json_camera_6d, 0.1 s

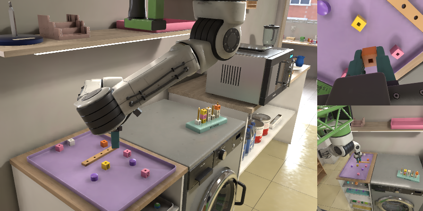R -167 145 1079, -3 93 35, -20 -35 91, 23. Base. Camera 624, 3 -93 -35
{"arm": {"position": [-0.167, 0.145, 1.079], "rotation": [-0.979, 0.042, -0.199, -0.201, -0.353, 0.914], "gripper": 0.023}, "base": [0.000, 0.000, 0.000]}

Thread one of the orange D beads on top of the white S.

{"arm": {"position": [-0.142, 0.133, 1.101], "rotation": [-0.999, -0.019, -0.037, -0.028, -0.355, 0.934], "gripper": 0.014}, "base": [0.000, 0.000, 0.000]}
